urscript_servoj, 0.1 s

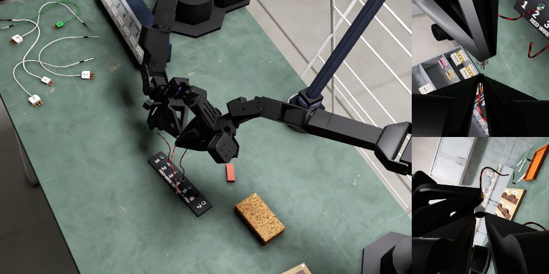R joints 43 25 115 139 62 91, 373 -17 157, 20 98 6, 41 -3 -91, 8. L joints 63 17 91 -47 37 132, 393 11 174, 68 -36 -64, -34 62 -71, 5. Camera 817 582 1227, -37 -43 -82, -84 53 10
servoj([0.7501, 0.4342, 2.0126, 2.4239, 1.0753, 1.5849]) # right
rq_move(223) # right
servoj([1.1024, 0.3029, 1.5817, -0.8176, 0.6511, 2.3040]) # left
rq_move(237) # left

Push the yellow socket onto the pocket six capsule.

servoj([0.7501, 0.4341, 2.0126, 2.4225, 1.0753, 1.5563]) # right
rq_move(241) # right
servoj([1.1075, 0.3029, 1.5817, -0.8175, 0.6511, 2.2638]) # left
rq_move(255) # left
